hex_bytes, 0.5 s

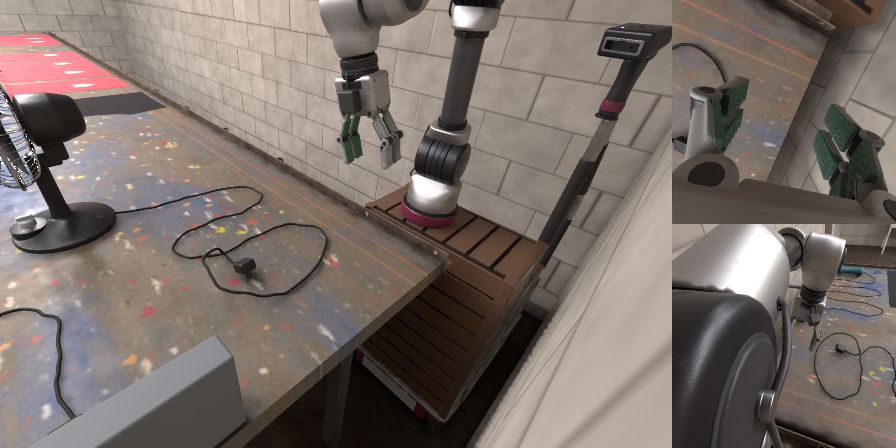R 83 243 588, 24 97 -5, 74 -22 -64, 78. Camera 514, 3 57 82, 100 -6 0

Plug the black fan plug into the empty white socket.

3B62B69445F47407A74DE
